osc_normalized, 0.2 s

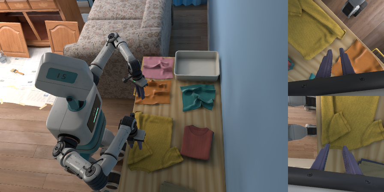R 373 -99 184, 0 0 -100, 100 -7 0, 40. L 347 257 179, 5 -11 -99, -79 61 -11, 22. Base. Camera 656 -701 1493, -18 58 -79, 98 14 -11

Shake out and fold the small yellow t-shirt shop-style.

[0.107, 0.019, 0.082, 0.003, 0.004, 0.025, 0.38, 0.085, -0.045, 0.081, 0.030, 0.027, 0.204, 0.65, 0.000, 0.000, 0.000]
